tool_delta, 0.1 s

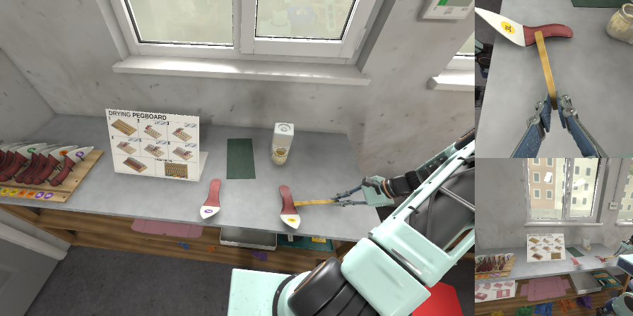R 411 717 394, -53 82 22, -4 -28 96, 13. Base. Head 6 49. Camera 761, 0 75 66, 100 0 0

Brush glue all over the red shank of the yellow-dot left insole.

R508501502500500500497 B500500500 E499500
